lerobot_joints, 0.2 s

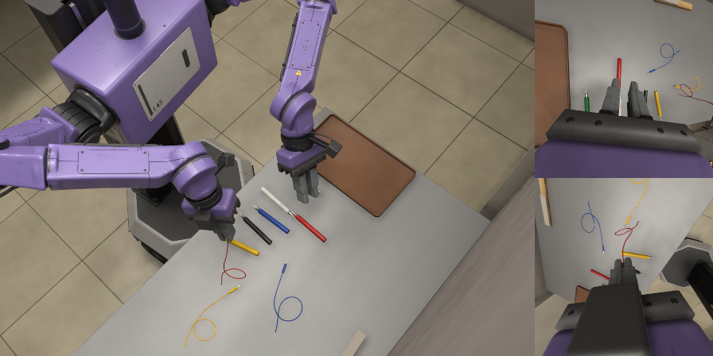R joints 164 41 30 119 -39 -76 137, 470 -232 158, 28 -7 -96, -89 -39 -23, 5. L joints 118 21 70 97 -68 -60 -99, 549 -51 113, 40 -35 -84, -28 -93 25, 18. Torso joints 623. Camera 793 -459 1120, -30 35 -89, 82 57 -6
{"right_j1.pos": 164.4, "right_j2.pos": 40.6, "right_j3.pos": 29.9, "right_j4.pos": 119.0, "right_j5.pos": -38.7, "right_j6.pos": -76.4, "right_j7.pos": 137.1, "right_grip.pos": 5, "left_j1.pos": 117.9, "left_j2.pos": 20.6, "left_j3.pos": 70.5, "left_j4.pos": 97.0, "left_j5.pos": -67.8, "left_j6.pos": -60.0, "left_j7.pos": -99.1, "left_grip.pos": 19, "t1.pos": 623.4}

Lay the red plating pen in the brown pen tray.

{"right_j1.pos": 161.1, "right_j2.pos": 44.5, "right_j3.pos": 34.0, "right_j4.pos": 118.4, "right_j5.pos": -42.8, "right_j6.pos": -76.9, "right_j7.pos": 135.2, "right_grip.pos": 0, "left_j1.pos": 117.5, "left_j2.pos": 15.9, "left_j3.pos": 68.7, "left_j4.pos": 92.9, "left_j5.pos": -68.6, "left_j6.pos": -61.6, "left_j7.pos": -97.0, "left_grip.pos": 29, "t1.pos": 623.5}
